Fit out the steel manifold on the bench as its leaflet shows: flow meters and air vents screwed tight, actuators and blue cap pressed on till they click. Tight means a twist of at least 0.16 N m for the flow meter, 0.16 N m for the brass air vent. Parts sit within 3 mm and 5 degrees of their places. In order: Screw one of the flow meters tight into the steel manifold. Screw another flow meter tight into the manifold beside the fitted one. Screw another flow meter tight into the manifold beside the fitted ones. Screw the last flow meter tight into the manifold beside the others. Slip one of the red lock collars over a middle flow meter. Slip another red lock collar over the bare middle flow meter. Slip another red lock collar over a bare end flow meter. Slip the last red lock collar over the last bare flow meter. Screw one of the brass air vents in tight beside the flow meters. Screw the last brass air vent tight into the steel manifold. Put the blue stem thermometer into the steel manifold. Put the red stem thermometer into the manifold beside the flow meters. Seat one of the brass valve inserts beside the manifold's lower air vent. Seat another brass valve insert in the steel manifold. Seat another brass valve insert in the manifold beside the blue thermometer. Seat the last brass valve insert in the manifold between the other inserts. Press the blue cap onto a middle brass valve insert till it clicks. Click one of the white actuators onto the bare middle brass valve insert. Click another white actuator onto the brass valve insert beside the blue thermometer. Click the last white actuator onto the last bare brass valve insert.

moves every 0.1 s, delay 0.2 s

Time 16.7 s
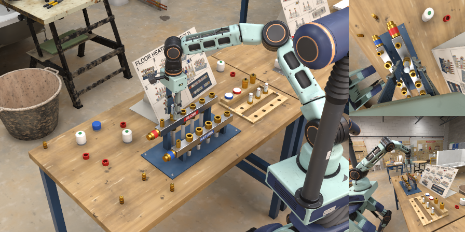C538 R501765599500600499425501567034e587681596

R500500500500442501500
R500500501500442501500
R500500500501441500500e501514510
R500501499501443500500
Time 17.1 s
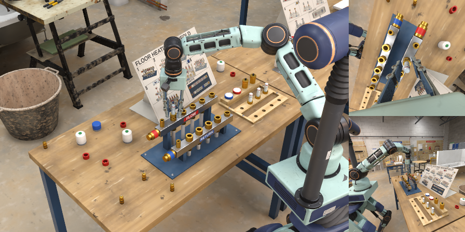C538 R501765599500600499401500485034e588687601

R500501500500442500500
R500500500500443500500e500514508
R501500500500445500500
R500500500500456500500
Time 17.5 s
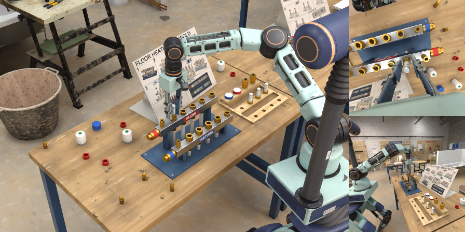C538 R501765599500600500449500414034e588693605

R500500500500469500466e499519509
R500500500500484500500
hold
Re500502501
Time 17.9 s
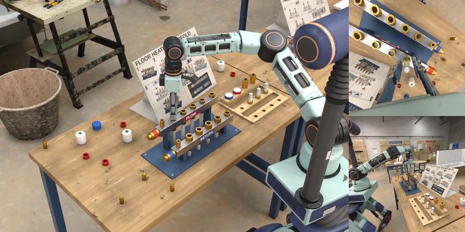C538 R501765599501600499505499400027e588699608

R500500500500503500500
R500500500500514500500
R500500500500527500500
R500500500500542500500e501493497
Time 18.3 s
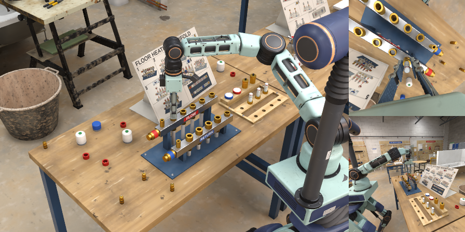C538 R501765599500600499502499400025e588699608

R500500500500553500500
R500500500500556500500
R500500500500558500500e500488494
R500500500500558499500
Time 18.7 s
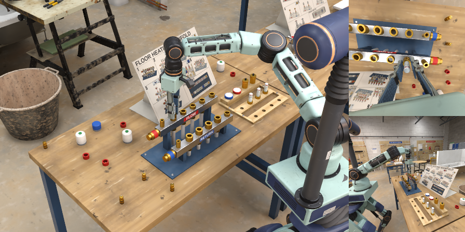C538 R501765599500600500440500420025e589694606

R500500500499558499500
R500500500500558500500e500488492
R500500500500558500500
R500500500500558499500
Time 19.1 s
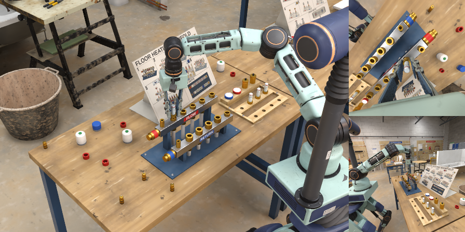C538 R501765599500600499400500496025e589689603

R500500500500558499500e498487489
R500500500500557499500
R500500500500558499500
R500500500500557499500e498488488
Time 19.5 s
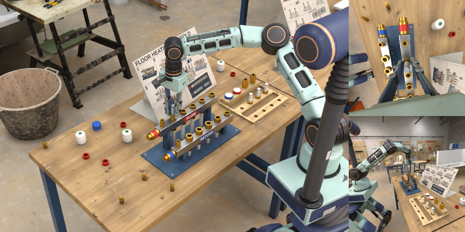C538 R501765599500600500433500574025e588683598

R500500500499558500500
R500500500499558500500
R500500500500558499500e496491488
R500500500500558499500
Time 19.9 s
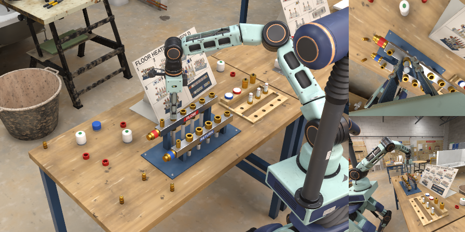C538 R501765599500600500514500599025e587677592

R500500500500558500500
R500500500500559500500
R500500500500558500500e496492488
R500500499500557500500
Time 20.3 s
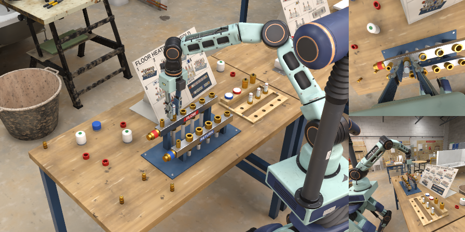C538 R501765599500600500586500552025e585673586

R500500500500557500500
R500500500500558500500
R500500500500558500500e495495488
R500500500500558500500
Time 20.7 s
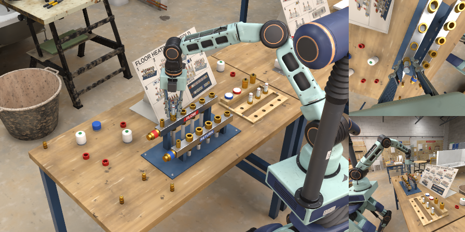C538 R501765599500600500595500468025e583670580

R500500500499558500500
R500500500499558499500
R500500500500555499500
R500500500500544499500
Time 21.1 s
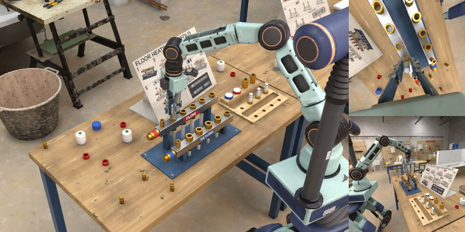C538 R501765599500600499535499406025e581668574

R500500500500531500500e492496484
R500500500500516500500
hold
hold
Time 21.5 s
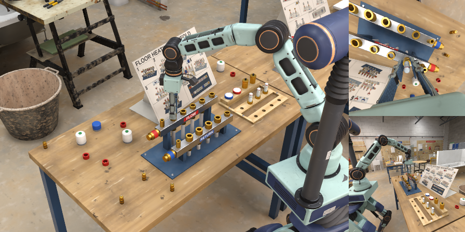C538 R501765599500600499477499403025e578666569

R500500500500500500510
R500500500500500500509
hold
hold
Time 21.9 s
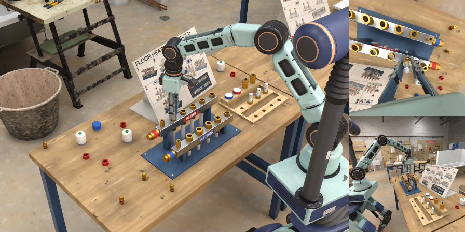C538 R501765599500600499476499403029e578666569

R500500500500497500500
R500500500500486500500
R500500500500473500500
R500500500500459500500
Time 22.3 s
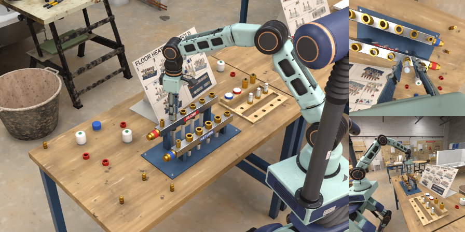C538 R501765599500600499480499402034e578666569

R500500500500448500500
R500500500500443500500
R500500500500442500500
R500500500500442501500
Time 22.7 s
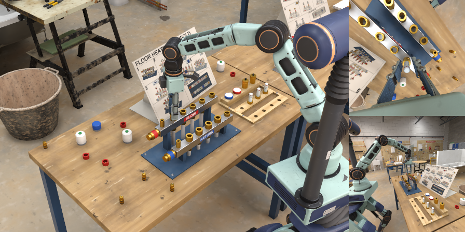C538 R501765599500600499545499410034e580668573

R500500500500443501500e507505514
R500500500500442500500
R500500500500442500500
R500500500500442500500
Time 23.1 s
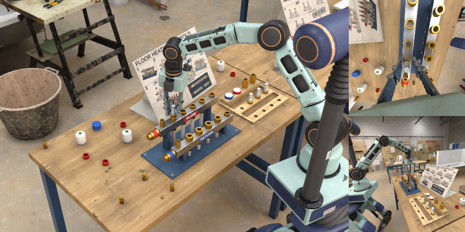C538 R501765599500600499597500477034e582670578

R500500500500443500500e506507515
R500501500500442501500
R500501500500443501500
R500500500500443500500
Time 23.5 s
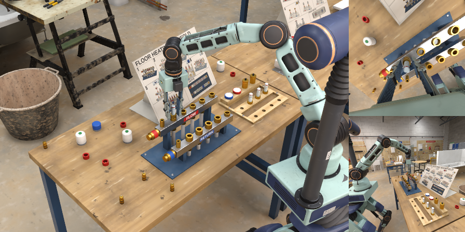C538 R501765599500600499579500561034e585672585

R500500500501442500500e504511515
R500500500501443500500
R500500500500442500500
R499500500500442500500
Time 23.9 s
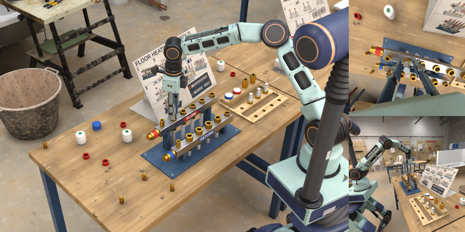C538 R501765599500600500504500600034e586676590

R500501500500442500500e503513515
R500500500500443500500
R501501500500442500500
R500500500500442501500e503513512
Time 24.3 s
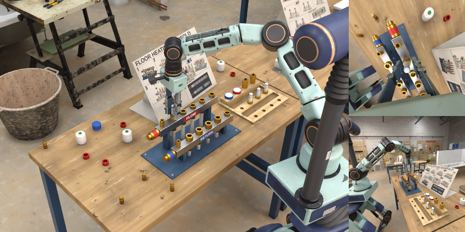C538 R501765599500600499426501567034e587682596

R500500500500443501500
R500500500501442500500
R500501500501442500500e500515511
R500500500500442500500
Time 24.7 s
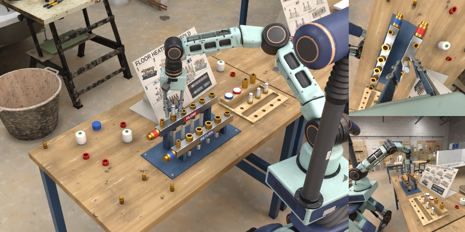C538 R501765599500600499401500486034e588687601

R500501501500443500500
R500500500500442501500e502514509
R500500500500445500500
R500500500500456500500
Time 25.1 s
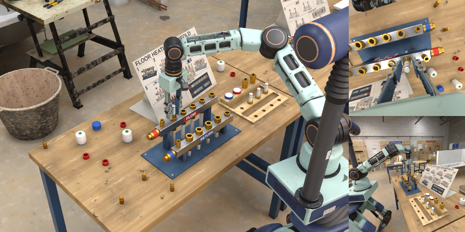C538 R501765599500600500448500415034e589693605

R500500499500469500466e499518509
R500500500500484500500
hold
hold
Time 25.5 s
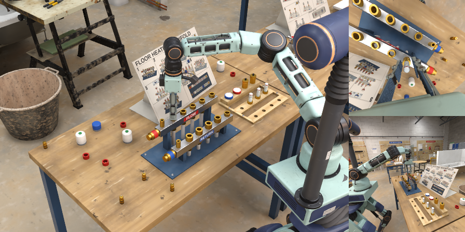C538 R501765599500600499505499400031e588699608

R500500500
hold
R500500500500503500500e501502501
R500500500500513500500e501500500
